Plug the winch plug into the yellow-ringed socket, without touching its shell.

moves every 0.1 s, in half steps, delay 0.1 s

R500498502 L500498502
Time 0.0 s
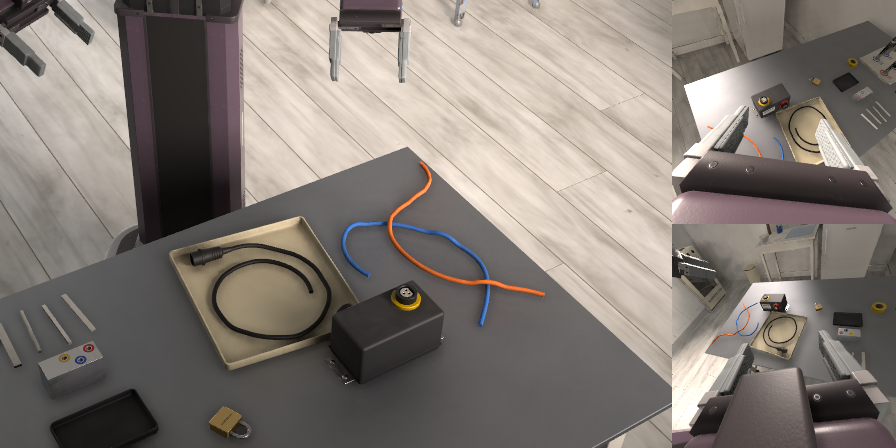C541 R407742621575545451443506418094e363647652 L522744616498565424401507509094e507641672

L492504501502502500500
L480512500504506500490
L460528496506514501500
L440544493510522501492
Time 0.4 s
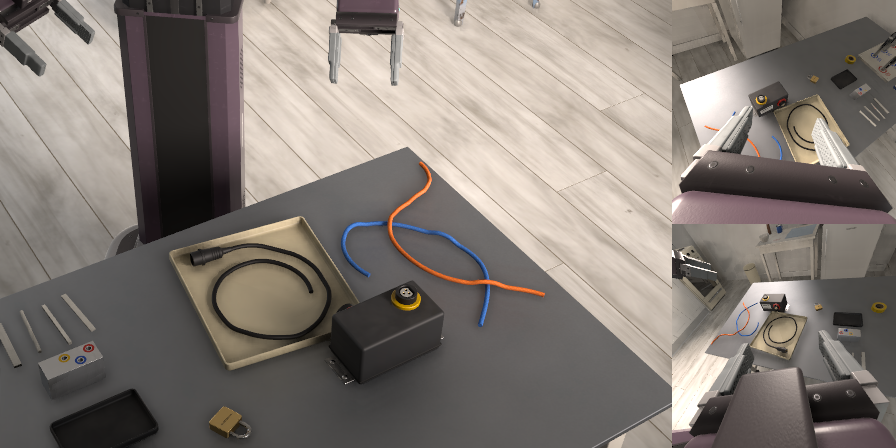C541 R407742621575545451443506418094e363647652 L518747615494567426401506513084e507642670

L422560491514528499500
L412568492516532497491
L408572492516536497500
L408574492516536497490
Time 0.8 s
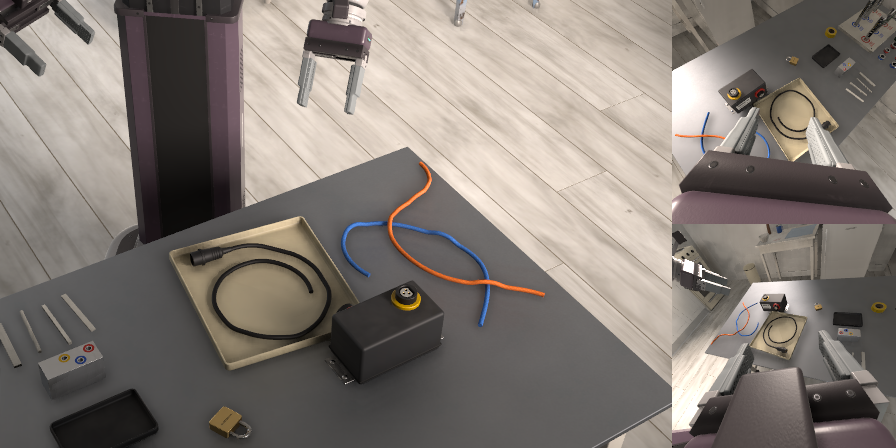C541 R407742621575545451443506418094e363647652 L501761613480575437407505536066e505650659

L410578494516536495500
L412580496517536493491
L416582496517534491500
L420584495517534491492
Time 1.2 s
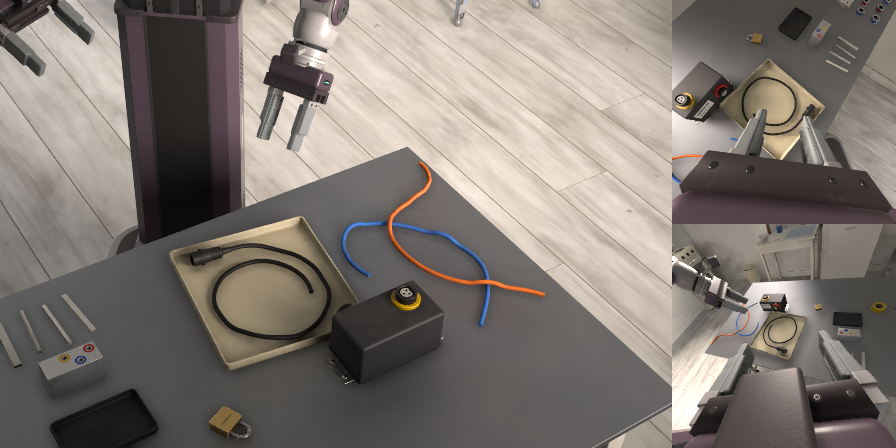C541 R407742621575545451443506418094e363647652 L483778612469583453419503558047e498662646

L426588495515534489500
L432592498515536487500
L438598498513536487500
L448600497513534487500
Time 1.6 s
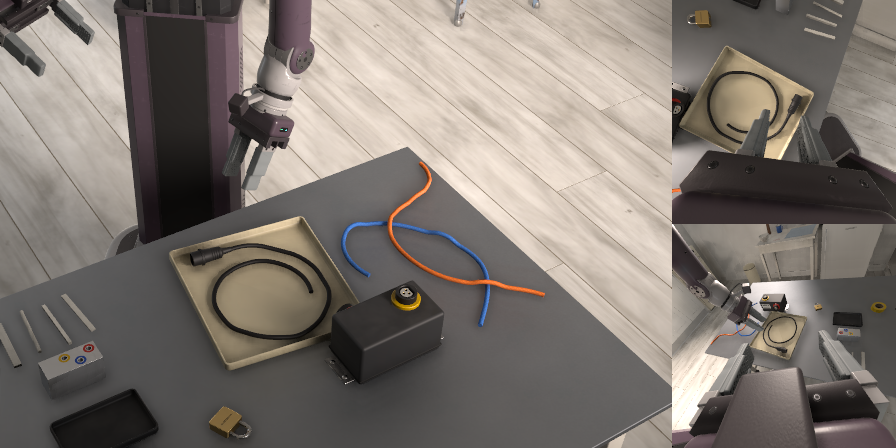C541 R407742621575545451443506418094e363647652 L469798610467590472436501577039e487677634

L460596498511532487500
L472590499509530487497
L482572500505524488500
L490550501503516490500
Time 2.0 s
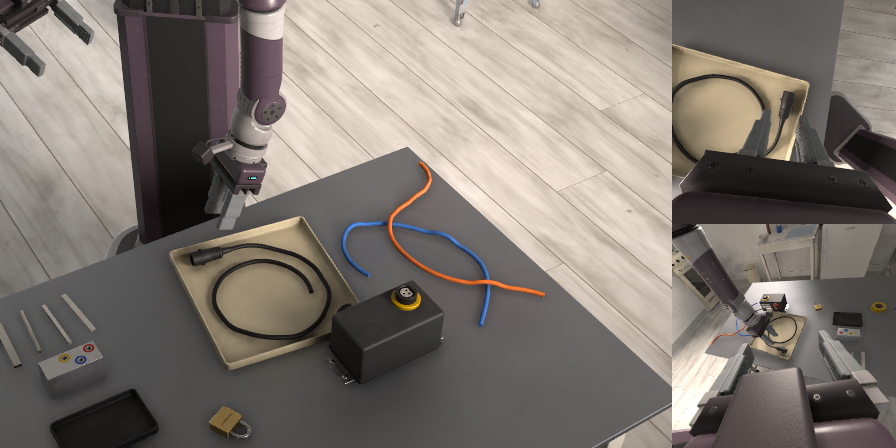C541 R406742621575545451443506418094e363647652 L462817610470594485454499589036e479694627

L496526500
L500510500500502498500
hold
hold
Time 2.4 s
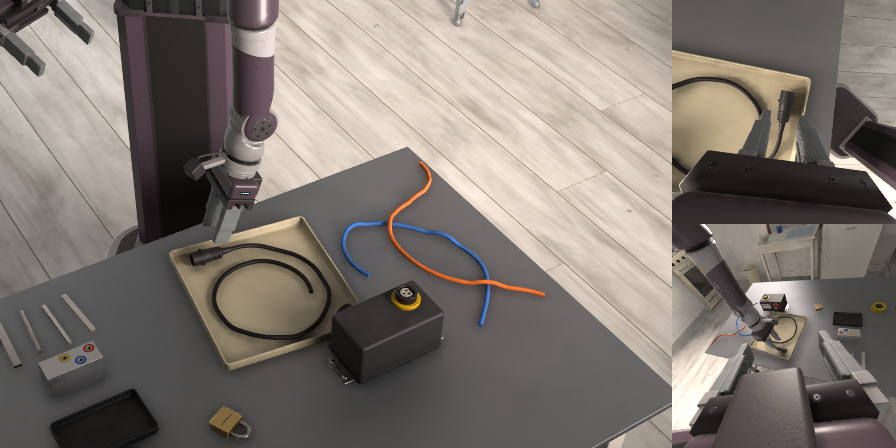C541 R407742621575545451443506418094e363647652 L462821610472595487457500590036e478697626

hold
hold
hold
L500496502
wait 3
L498512504
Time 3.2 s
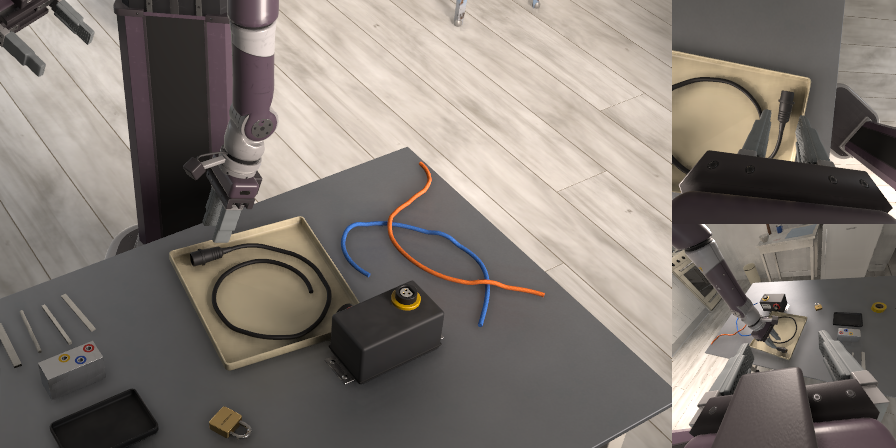C541 R407742621575545451443506418094e363647652 L462821610472595487457500590036e478697626

L496526504
L494540501
L494546501
L496542502
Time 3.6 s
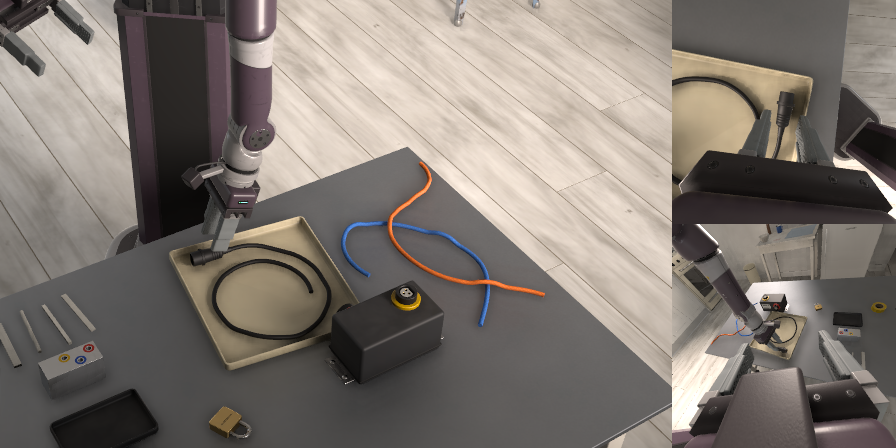C541 R406742621575545451443506418094e363647652 L460828610472595487458500591036e477705626

L498534500
L498526500498502500500
L498520502
L500512502
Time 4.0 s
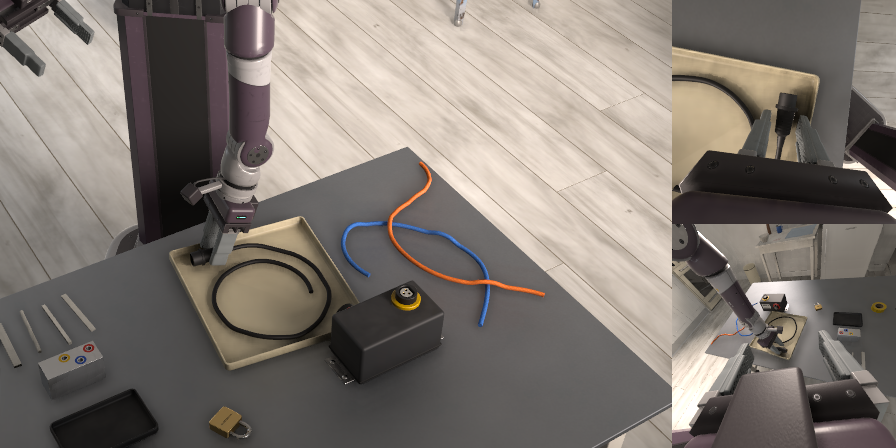C541 R407742621575545451443506418094e363647652 L460835610472595487458500591036e476711627

hold
hold
L500498500500498500464
L500498502
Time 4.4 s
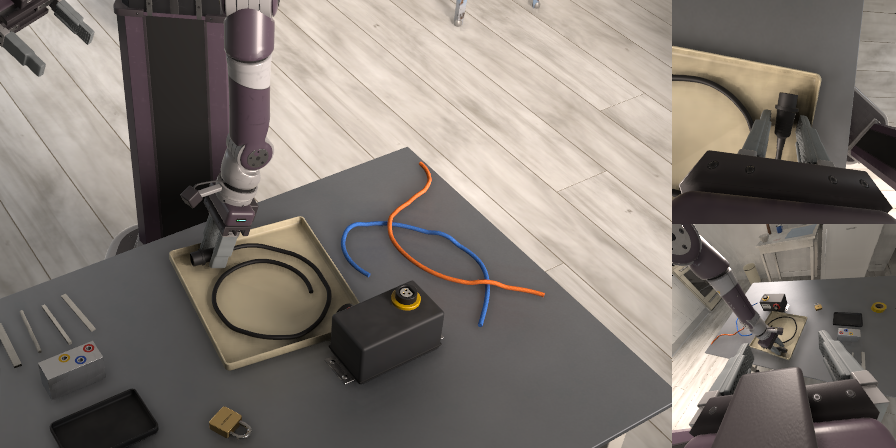C541 R406742621575545451443506418094e363647652 L460835610472595487458500591025e477712627

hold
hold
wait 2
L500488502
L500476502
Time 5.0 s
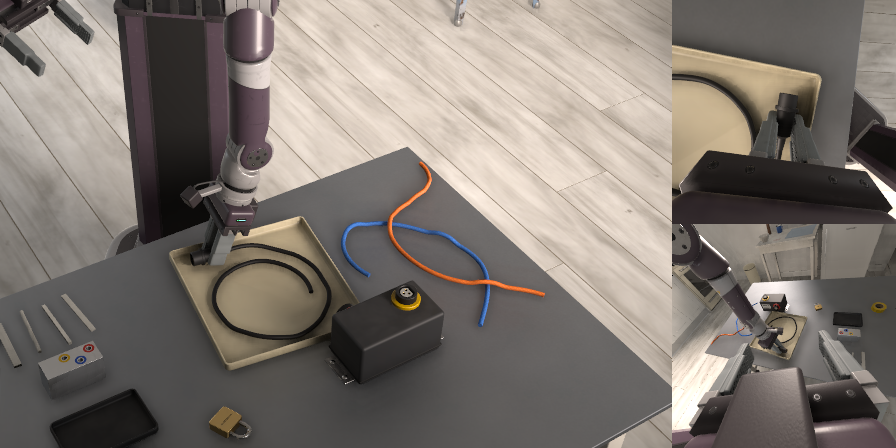C541 R407742621575545451443506418094e363647652 L460835610472595487458500591021e476711627

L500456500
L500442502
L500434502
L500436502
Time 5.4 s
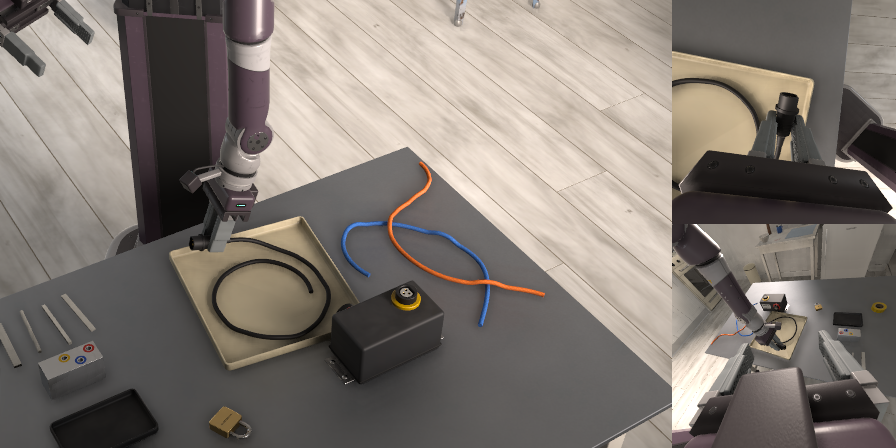C541 R407742621575545451443506418094e363647652 L460824610472595486457501590024e476700627

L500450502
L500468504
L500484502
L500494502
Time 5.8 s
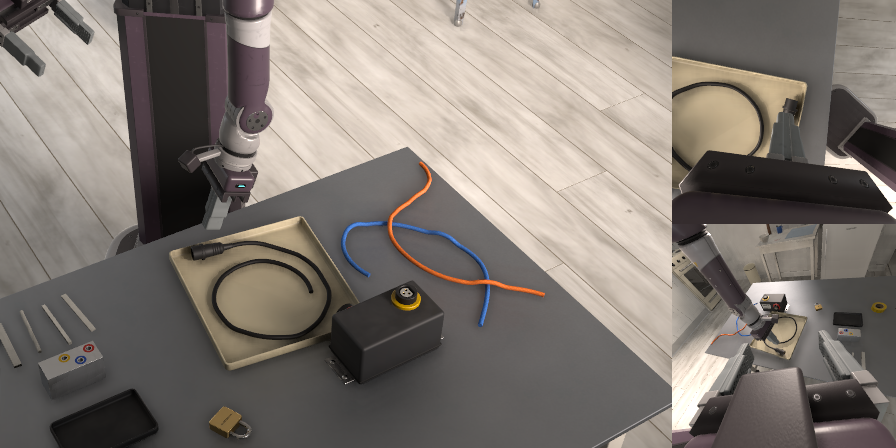C541 R406742621575545451443506418094e363647652 L460817610472595487457500590000e476693627

hold
L500498502500500500537
hold
hold
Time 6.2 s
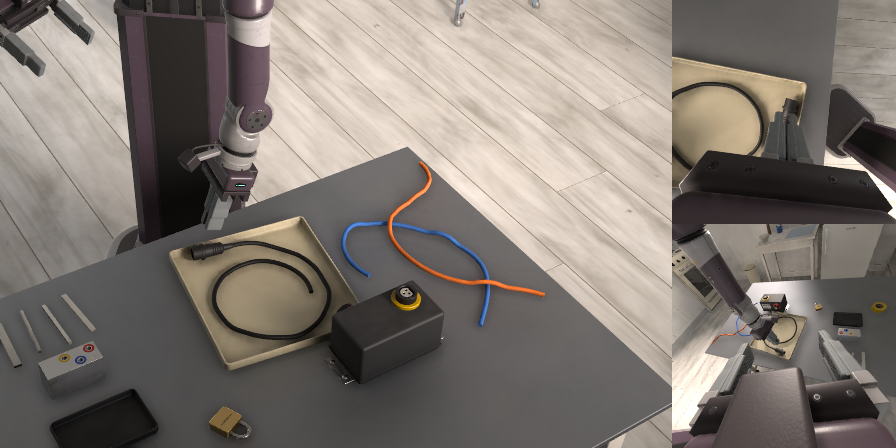C541 R407742621575545451443506418094e363647652 L460816610472595487457500590036e476693627

hold
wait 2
L502500502498500504500
L506502505495502510497
L509506507494504520500
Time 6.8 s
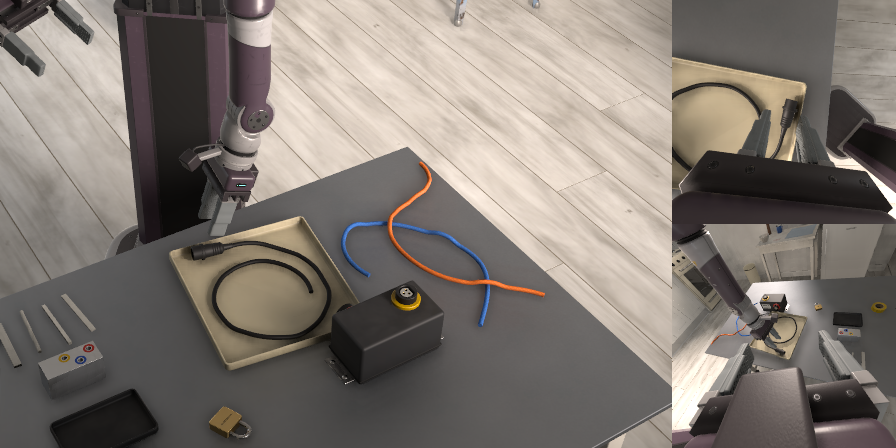C541 R406742621575545451443506418094e363647652 L460817610469594486458500591034e478694627

L513510509492504527500
L517512512489506535500
L519512514486508539500
L517510514487506537500
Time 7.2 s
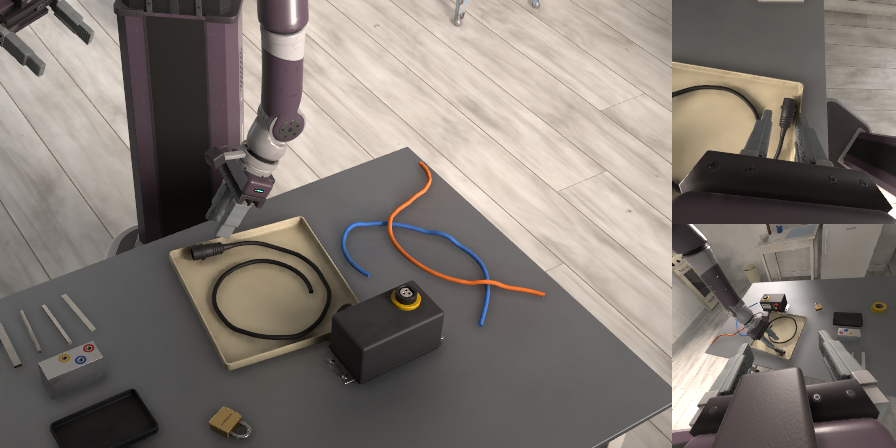C541 R406742621575545451443506418094e363647652 L463819612448583481462497593034e493702628

L515508513489504531497
L511504509492504523500
L505502507495504514500
L502500504497502508500
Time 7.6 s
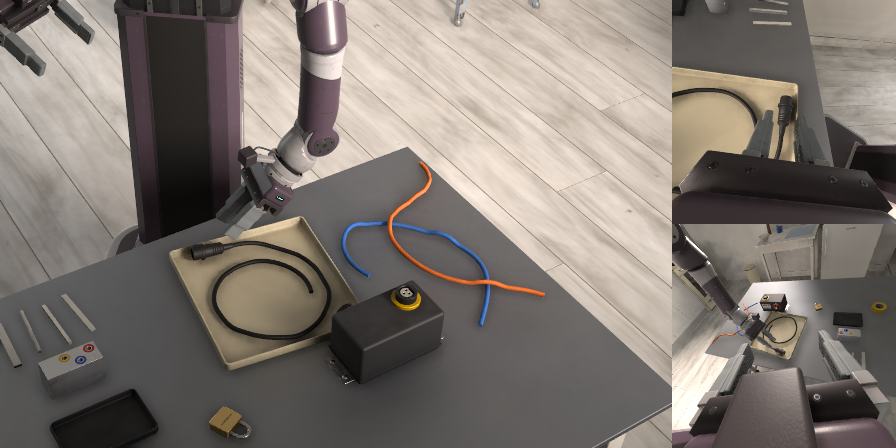C541 R407742621575545451443506418094e363647652 L465821614433571478466497594031e503710631

hold
hold
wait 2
L494508499
L486520497
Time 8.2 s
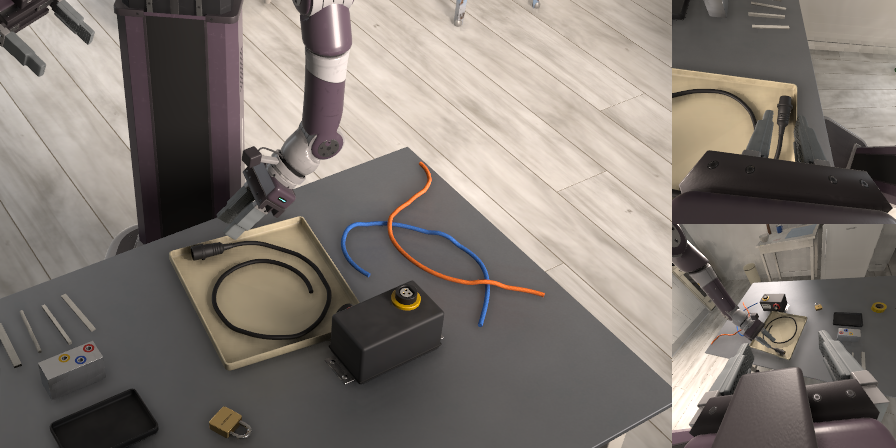C541 R407742621575545451443506418094e363647652 L465821614432570478466496594031e503712631

L480534494500498498500
L479540492
L482538496
L488530499
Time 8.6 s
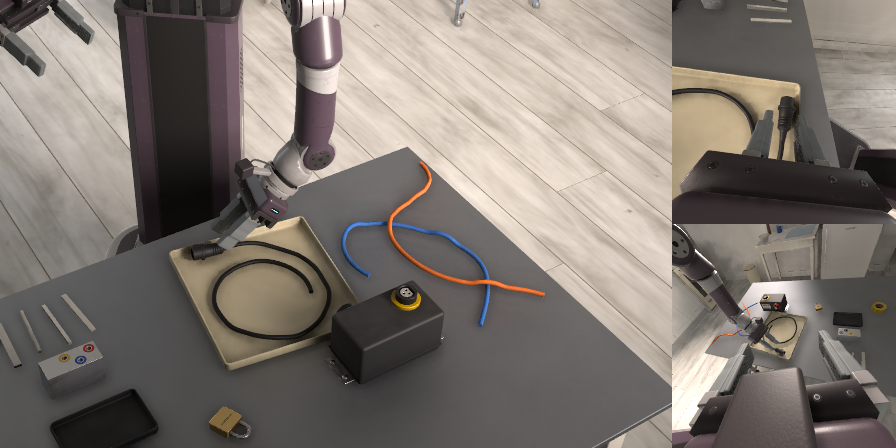C541 R407742621575545451443506418094e363647652 L461828612433571478466496594031e499720631

L494524499
L496518500
L498510500
hold
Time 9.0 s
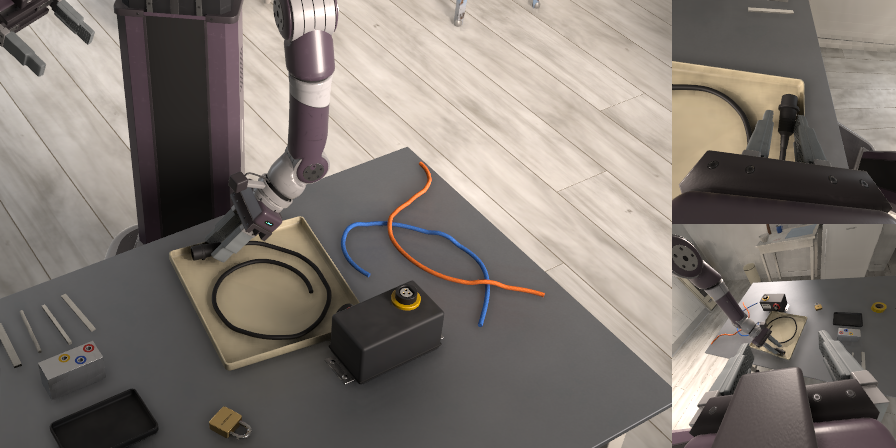C541 R407742621575545451443506418094e363647652 L460833612433571478465496594031e497724632

hold
L500498502500500500469
hold
hold
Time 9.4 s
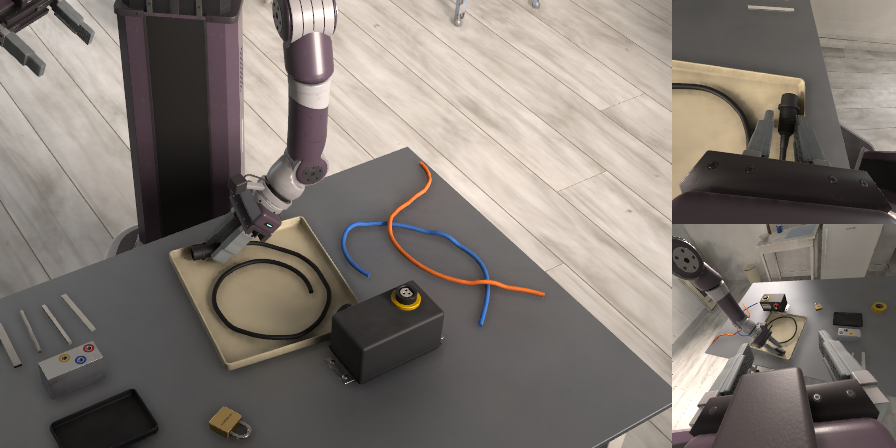C541 R407742621575545451443506418094e363647652 L460834612433571478465496594021e497724632

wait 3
L500488502
L500476502
L500458500
L500442500
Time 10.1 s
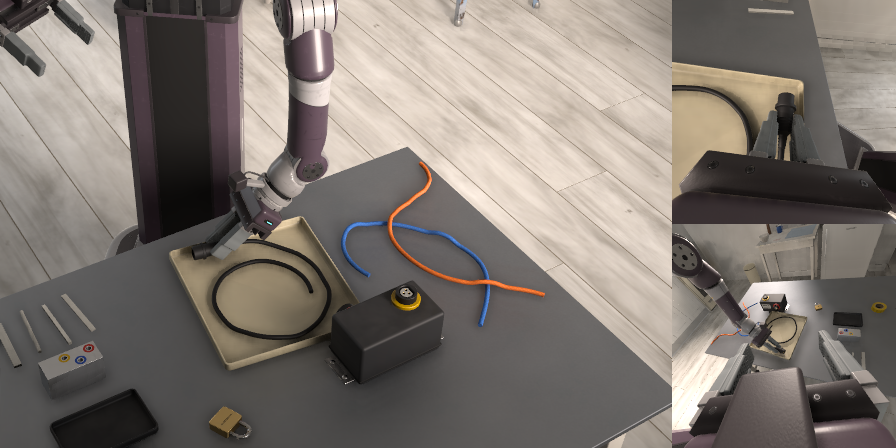C541 R407742621575545451443506418094e363647652 L460831612433571478465497594021e498719631

L500434500
L498436502
L498450502
L498464502
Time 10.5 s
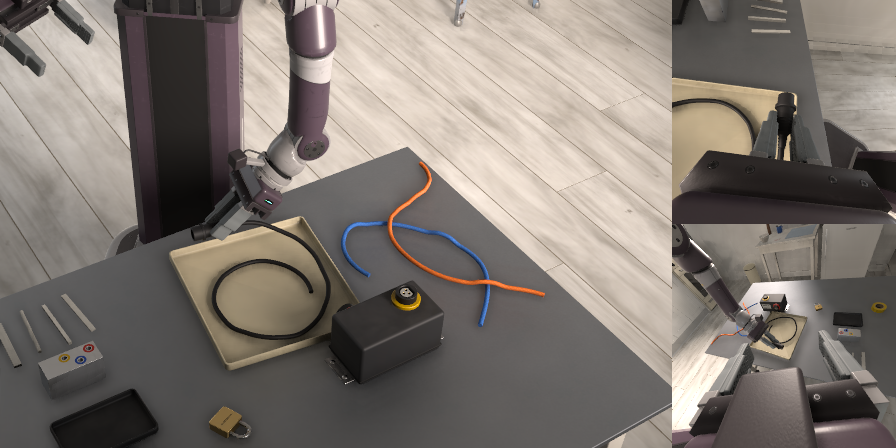C541 R407742621575545451443506418094e363647652 L460818612434571477465497594021e498707630

hold
L500492502
L500498502
hold
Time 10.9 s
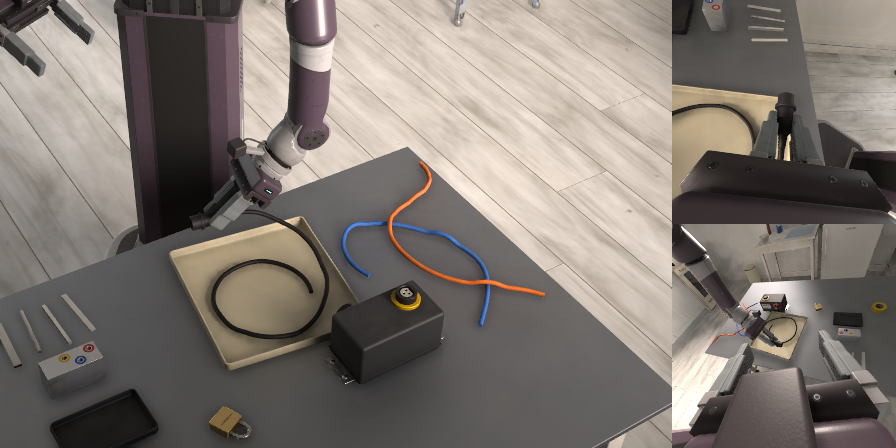C541 R407742621575545451443506418094e363647652 L460815612433571478465496594021e498705629

hold
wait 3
L506490499498504496500
L514480495497510490500
L525468490495520484500
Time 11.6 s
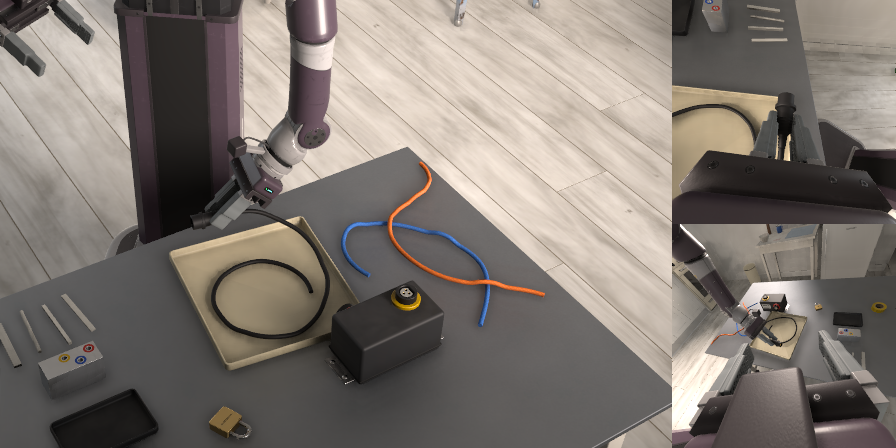C541 R407742621575545451443506418094e363647652 L462813611435573479468498595021e498702629

L535460485494528477500
L550454478491532469500
L563452472487536463500
L569454468485536461500
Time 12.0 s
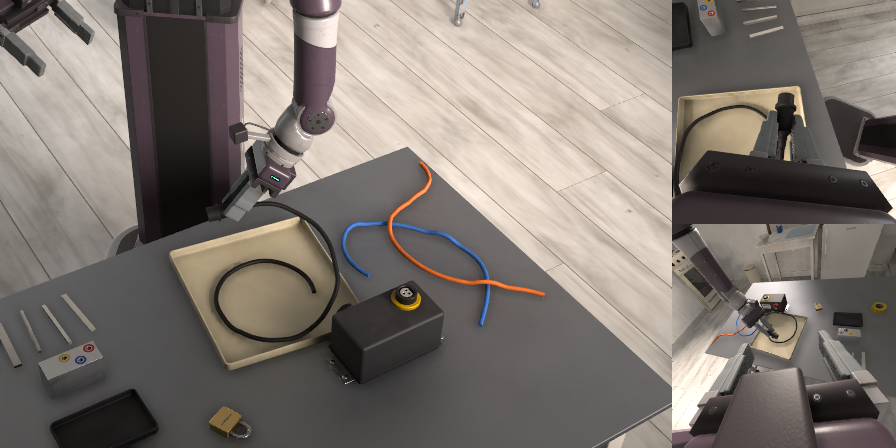C541 R407742621575545451443506418094e363647652 L471805607447584487490509599021e498688628

L573458464485536461500
L576464463484534458500
L578468461484534458500
L580472459482534456500
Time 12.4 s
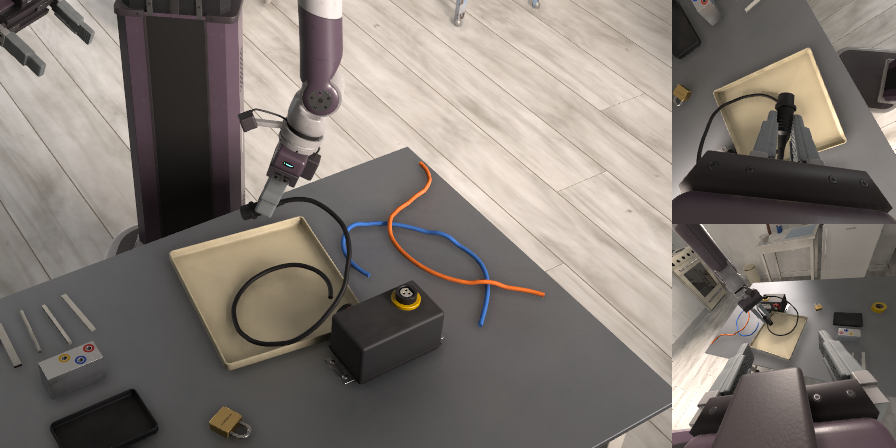C541 R407742621575545451443506418094e363647652 L487797599469594487519519596021e498677628

L582474457482532456500
L584476455482530456500
L586480456482530454500
L589484454480530454500
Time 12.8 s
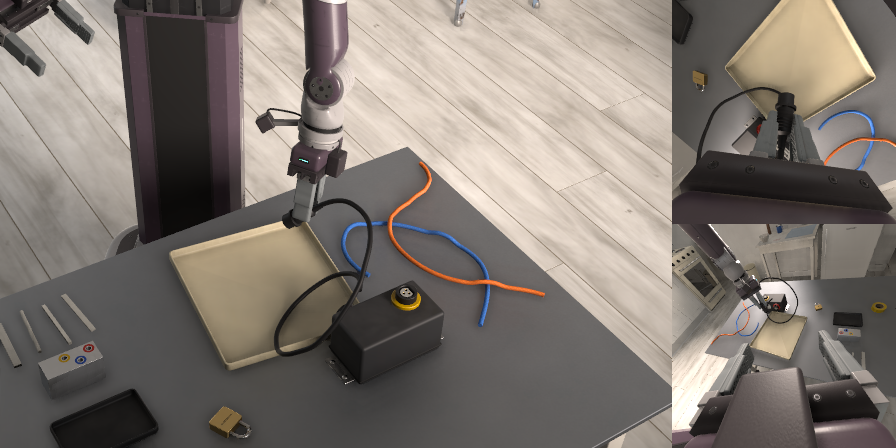C541 R407742621575545451443506418094e363647652 L504793590494598479546521586021e499673628

L589486452480528454500
L589488450480526454500
L589492450480526452500
L591498450478524452500
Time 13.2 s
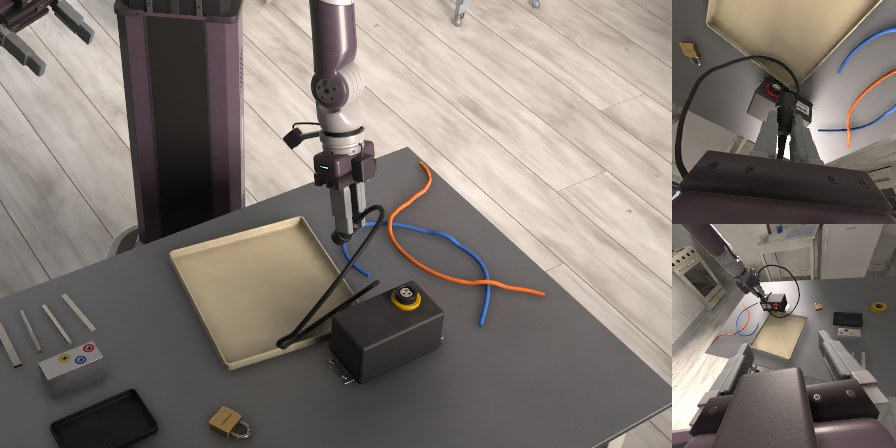C541 R407742621575545451443506418094e363647652 L522791580519592465568513572021e501676629

L587504452476522454500
Re500500498 L574512458478520458500e509568515
L559516465479518464500
L540516478484512472500
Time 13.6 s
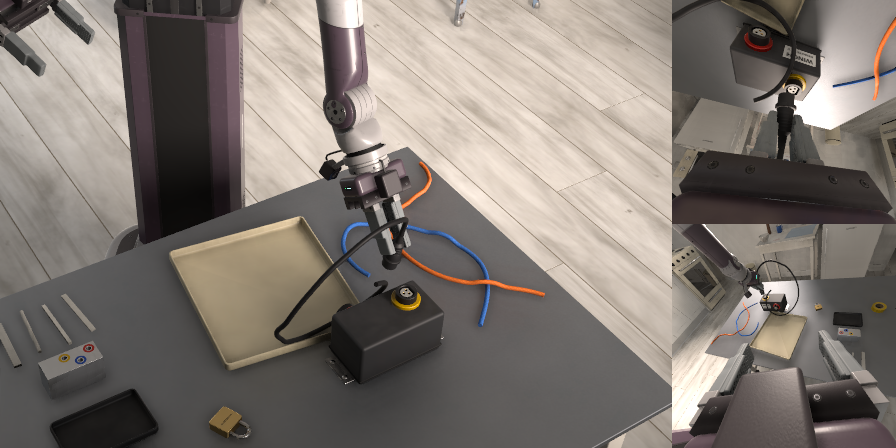C541 R407742621575545451443506418094e363647652 L538794570537578449580501560021e503689631

L523510486489508483500
L510504495495504491500
hold
hold
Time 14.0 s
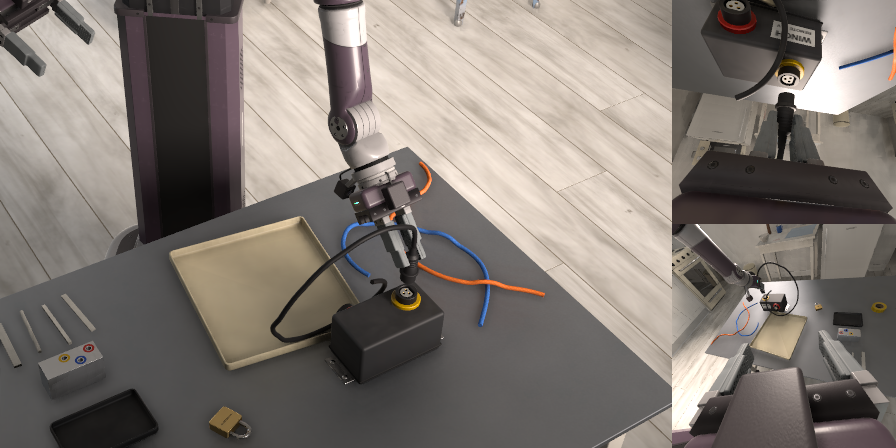C541 R407742621575545451443506418094e363647652 L541796568541572444582497557021e504693631

hold
hold
hold
L498498502
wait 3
L500508502496500498500
L500518502494500495500
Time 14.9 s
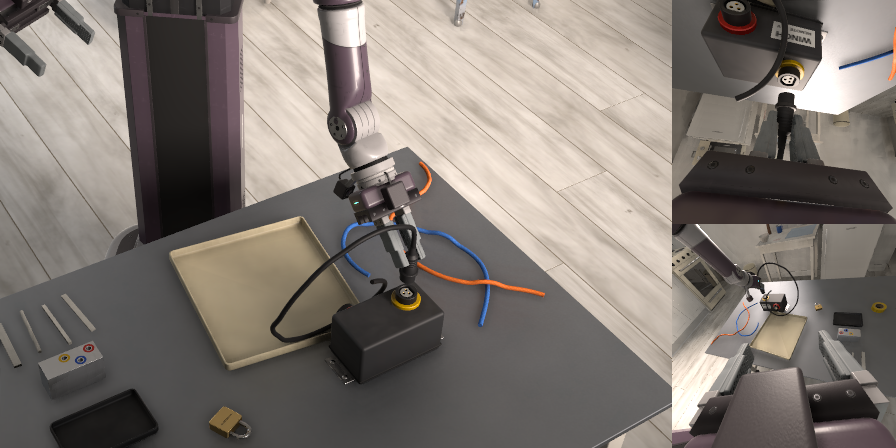C541 R407742621575545451443506418094e363647652 L541797568541571444582497557021e504694631

L498524504492500495500
L498522502494500495500
L498520502
L498514502
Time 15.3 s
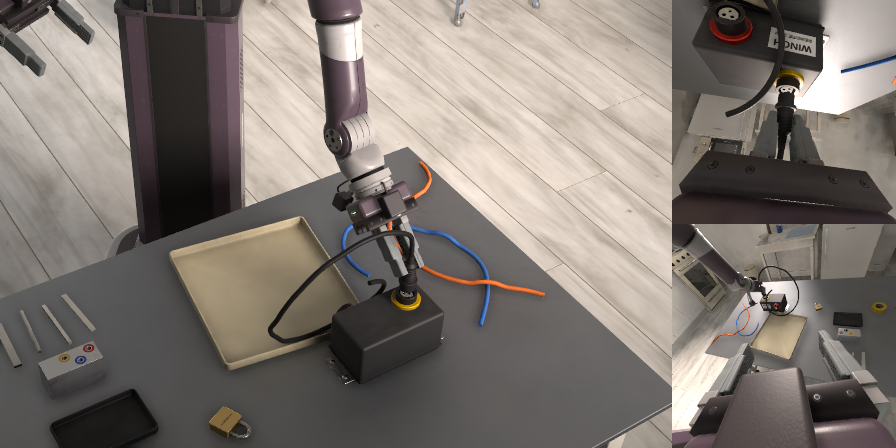C541 R407742621575545451443506418094e363647652 L541802568544568441582497557021e503701631

L500510504498500500500
L500510502
L500514504
L500516502
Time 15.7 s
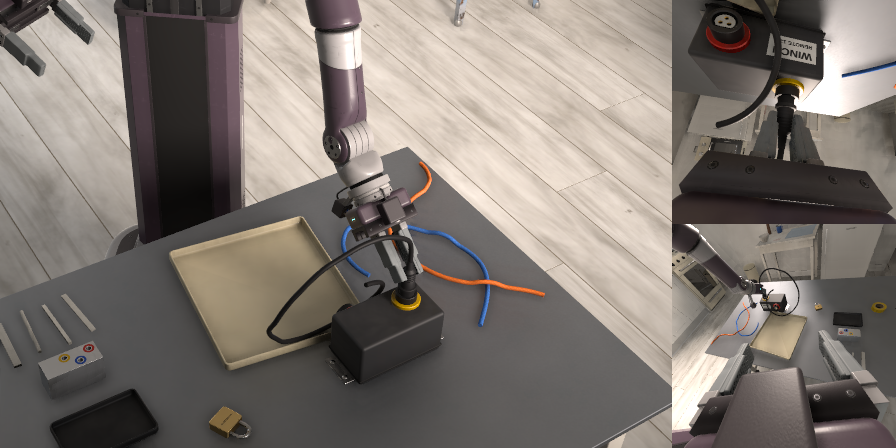C541 R407742621575545451443506418094e363647652 L541804568544568441582497557021e503703631

L500522502
L500524502
L498528504
L500532504
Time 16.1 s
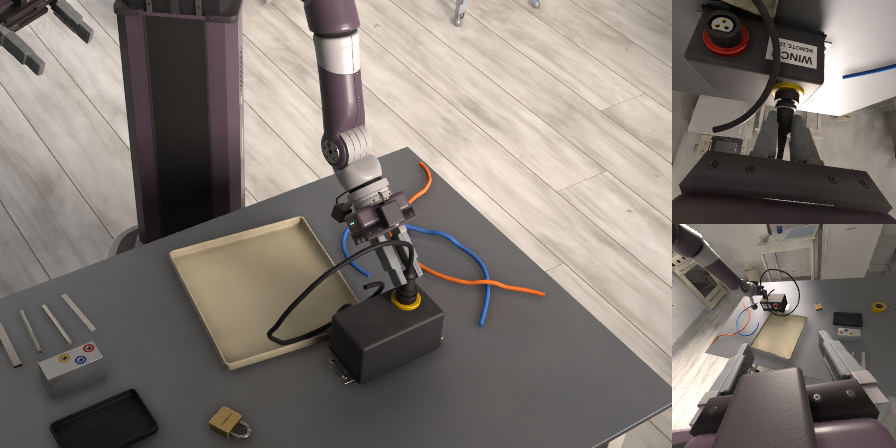C541 R406742622575544451443506418094e363647652 L541806568545566440582497557021e503707631

L500530504
hold
hold
hold
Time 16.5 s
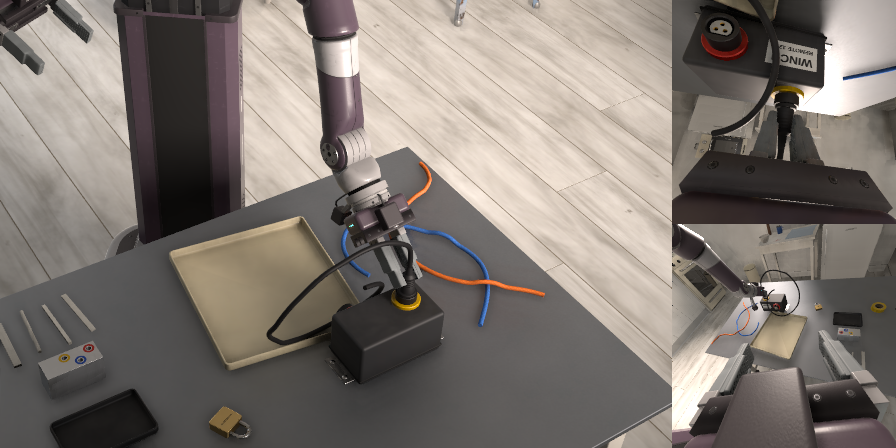C541 R406742622575544451443506418094e363647652 L541807568545566439582497557021e503708631

L500516504
L500508504
L500498504
L500492504
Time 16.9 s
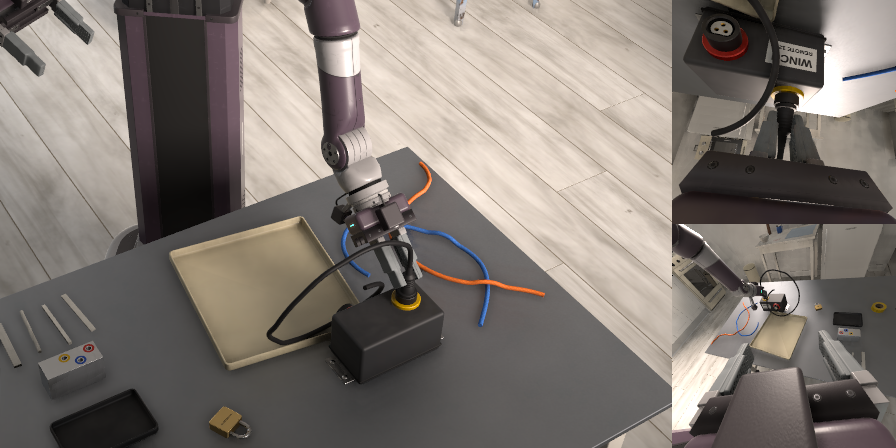C541 R407742621575545451443506418094e363647652 L541807568544567441582497557021e503706631

L500490504
hold
hold
hold
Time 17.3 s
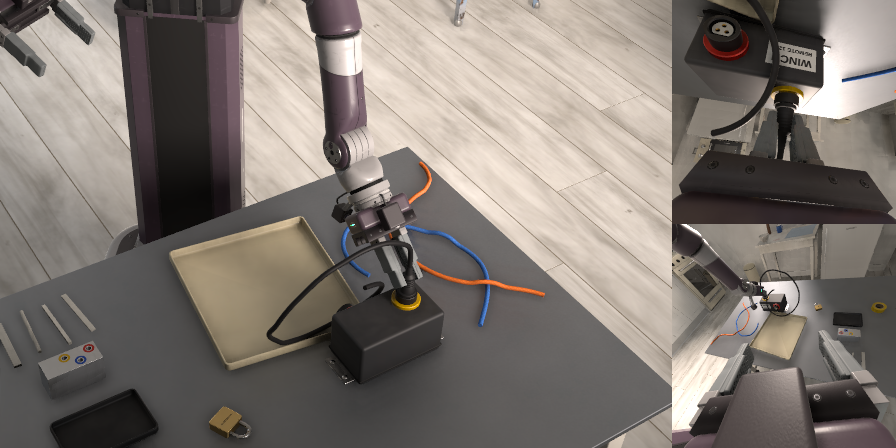C541 R407742621575545451443506418094e363647652 L541807568543568441582497557021e504705631

L500494502500500498534
L498496504
L493494509
L489486513
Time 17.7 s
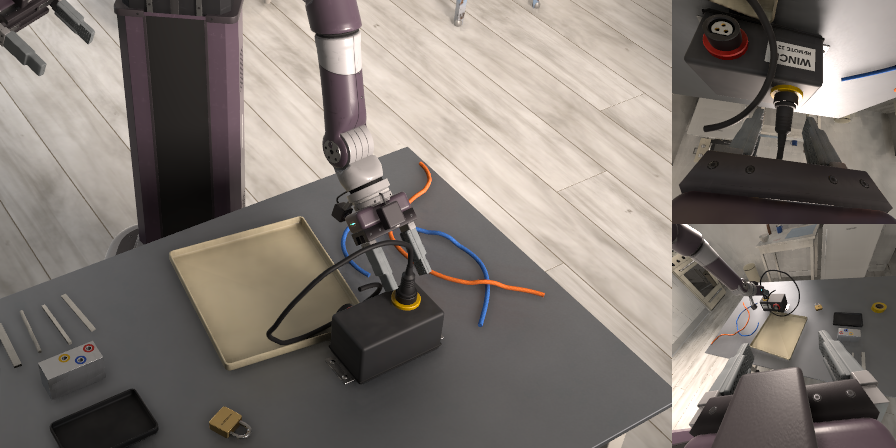C541 R407742622575545451443506418094e363647652 L541806569544568441582497557055e503705631

L482472522
L475458534
L468442543
L466430547
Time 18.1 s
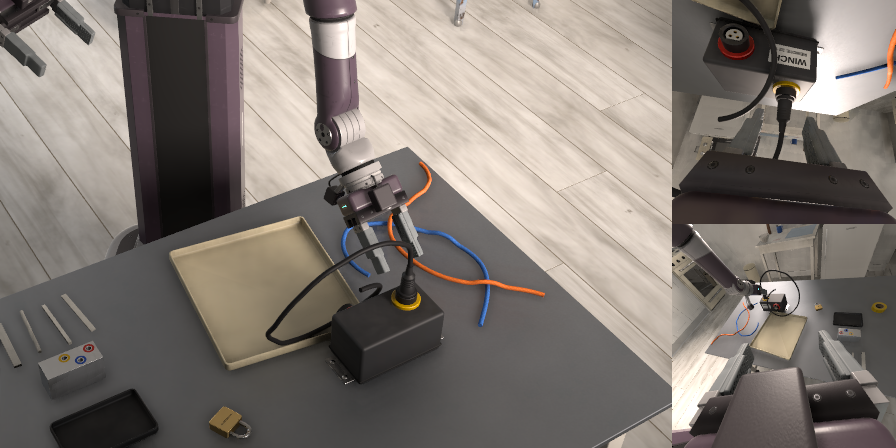C541 R407742621575545451443506418094e363647652 L536798575544568441582497557055e501694633

L468428547
L470432541
L477450530
L486468519
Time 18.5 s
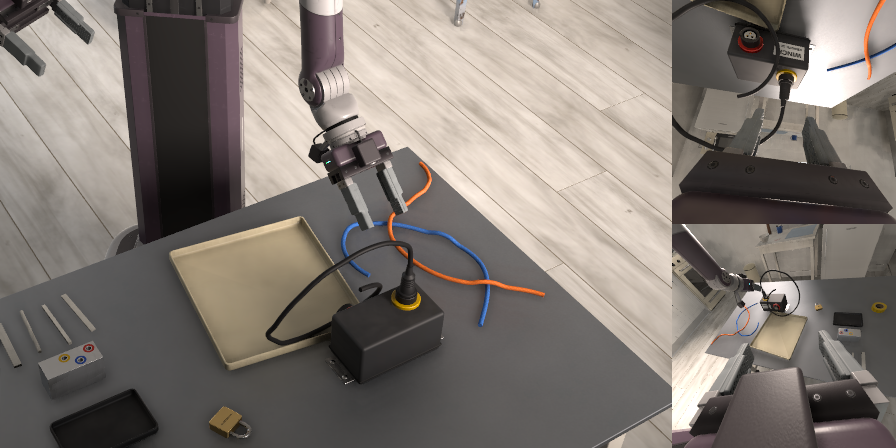C541 R407742621575545451443506418094e363647652 L530785584544568441582497557055e497680638

L493484509
hold
hold
hold
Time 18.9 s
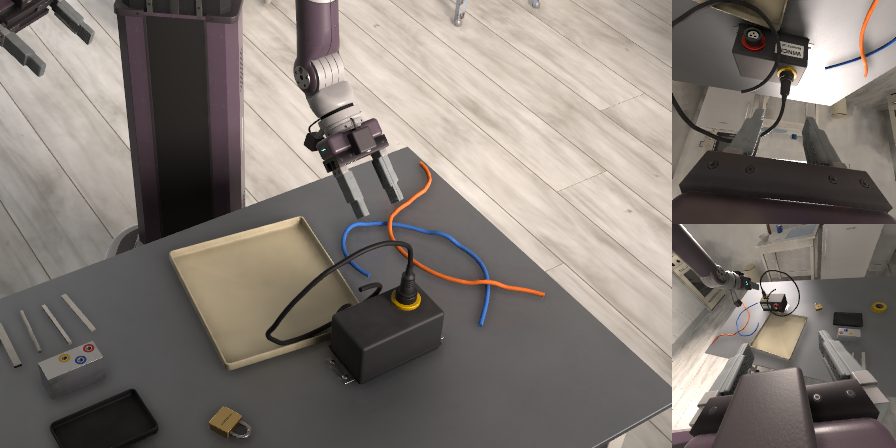C541 R407742621575545451443506418094e363647652 L529783584544568441582496557055e496678638

hold
hold
hold
hold
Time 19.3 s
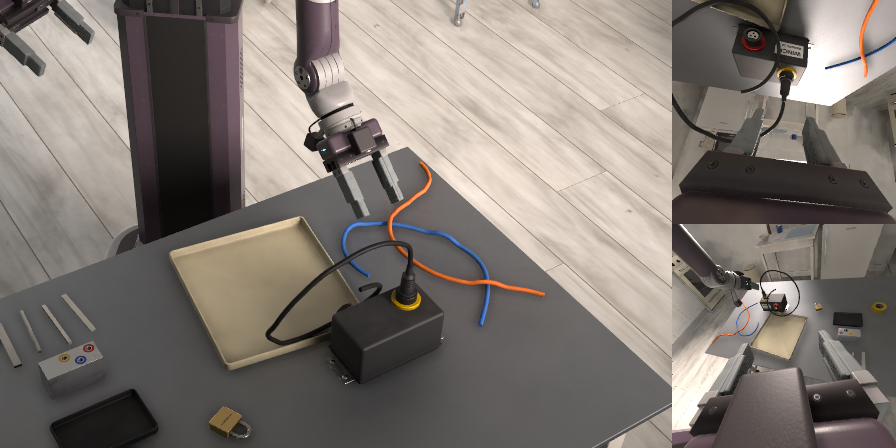C541 R407742621575545451443506418094e363647652 L529783585544568441582496557055e496678638

hold
hold
hold
hold
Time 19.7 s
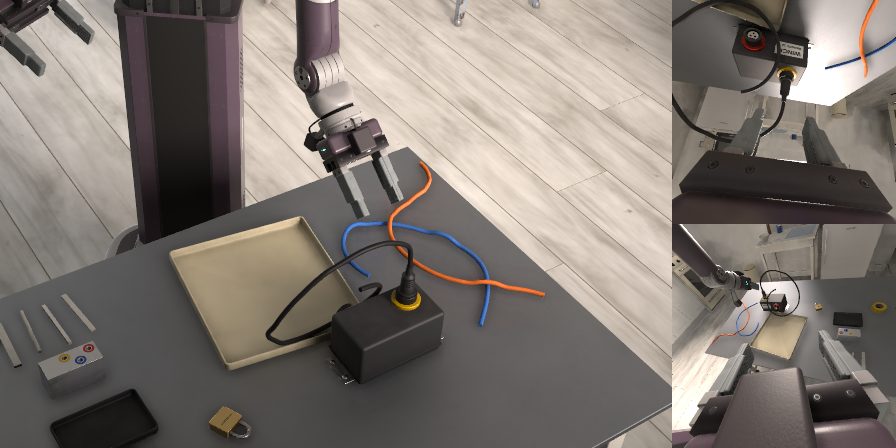C541 R407742621575545451443506418094e363647652 L529783585544568441582496557055e496678638

done
